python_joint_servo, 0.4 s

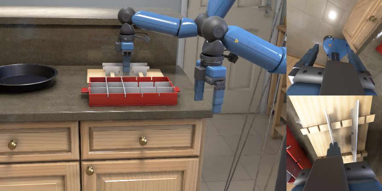R joints 26 20 80 0 -101 -11, 512 -423 40, 0 0 -100, -25 -97 0, 2. L joints -14 5 109 0 -115 14, 444 124 86, 0 0 -100, 0 -100 0, 94. Torso joints 819. Base. Camera 1043 1051 507, -36 -86 -35, -93 37 3
right.servo_j([0.448, 0.353, 1.402, 0.000, -1.759, -0.193])
right.gripper.move(0.002)
left.servo_j([-0.247, 0.094, 1.905, 0.000, -1.999, 0.247])
left.gripper.move(0.094)
torso.move(0.819)
base.move(0.000, 0.000, 0.000)

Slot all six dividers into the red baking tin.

right.servo_j([0.437, 0.361, 1.511, 0.000, -1.874, -0.217])
right.gripper.move(0.000)
